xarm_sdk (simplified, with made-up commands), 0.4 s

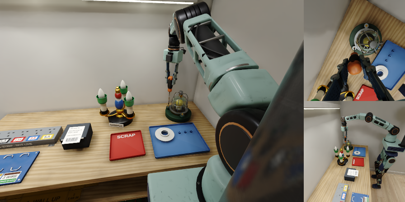R 710 -51 241, 0 0 -100, -72 -69 0, 31. Base. Camera -87 187 580, 85 -13 -51, -14 -99 2
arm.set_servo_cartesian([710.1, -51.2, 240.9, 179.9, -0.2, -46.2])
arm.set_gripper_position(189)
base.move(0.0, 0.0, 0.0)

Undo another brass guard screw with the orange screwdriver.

arm.set_servo_cartesian([709.1, -52.5, 241.3, 180.0, 0.1, -101.2])
arm.set_gripper_position(0)
base.move(0.0, 0.1, 0.0)
